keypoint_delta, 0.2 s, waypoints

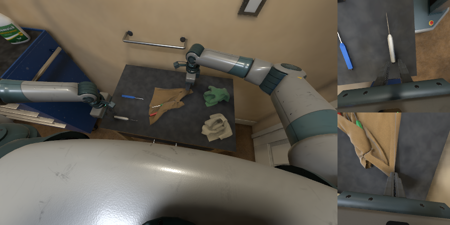R 123 665 475, 1 100 0, 18 -1 98, 2. L -336 696 290, 0 100 0, -17 0 -99, 30. Base. Camera 1470, 0 91 41, 100 0 0

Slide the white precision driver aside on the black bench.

R500500500499500496501500504 L500497501501500504500500495 B500500500
